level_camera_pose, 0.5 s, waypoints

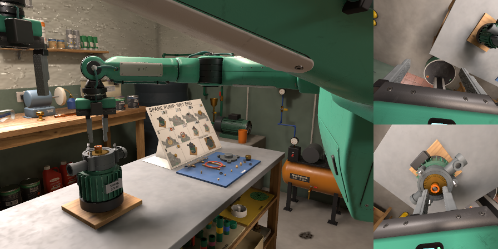R -272 210 788, -1 100 -1, 93 1 36, 30. L -294 40 451, 0 100 0, 34 0 94, 110. Base. Camera 1265, 0 21 98, 100 1 0
R432553447499600499593501536030 L427510363500600500534500594110 B500500500

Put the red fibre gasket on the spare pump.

R451547463499600500593501536030
